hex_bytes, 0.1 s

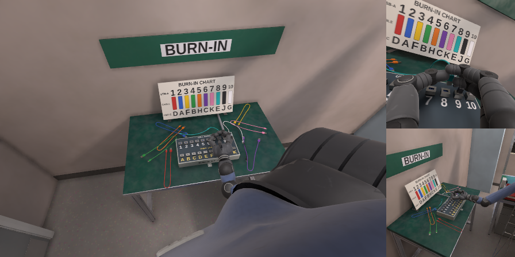R 156 838 662, -3 10 99, 97 -25 5, 0, tips 0 -14 159, 15 -1 158, -15 15 162. Base. Head -35 50. Camera 952, 0 77 64, 100 0 0

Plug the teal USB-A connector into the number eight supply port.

7E57FF7FD800800800FFF800800800800800800800800800800800800800800
